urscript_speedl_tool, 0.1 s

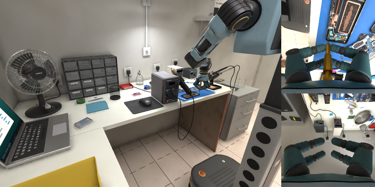R 595 45 1200, -26 82 51, -89 0 -45, 13, tips 19 -15 109, 19 15 109, -19 14 109, -19 -14 109. L 474 425 1066, 0 100 0, -65 0 76, 4, tips 19 10 109, 19 -11 109, -19 -5 108, -19 6 107. Base. Camera 1214, -1 39 92, 100 2 0

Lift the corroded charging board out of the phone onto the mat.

speedl(in_tool([0.000, 0.000, 0.000, 0.00, 0.00, 0.00]), a=5) # right
rq_move(225) # right
set_thumb([0.000, 0.000, 0.000]) # right
set_index([0.000, 0.000, 0.000]) # right
set_middle([0.000, 0.000, 0.000]) # right
set_ring([0.000, 0.000, 0.000]) # right
speedl(in_tool([-0.001, 0.034, -0.001, 0.02, -0.02, -1.70]), a=5) # left
rq_move(255) # left
set_thumb([0.000, 0.000, 0.000]) # left
set_index([0.000, 0.000, 0.000]) # left
set_middle([0.000, 0.000, 0.000]) # left
set_ring([0.000, 0.000, 0.000]) # left
set_base([0.000, 0.000, 0.00])
